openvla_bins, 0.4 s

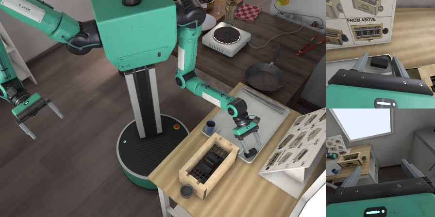R -431 63 1027, 72 69 -10, -66 62 -42, 110. L 427 183 1315, 41 90 17, -86 44 -27, 66. Base. Camera 1242, -6 -62 -78

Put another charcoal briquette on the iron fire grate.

128 128 128 128 128 128 255 129 143 146 129 132 134 153 128 128 128
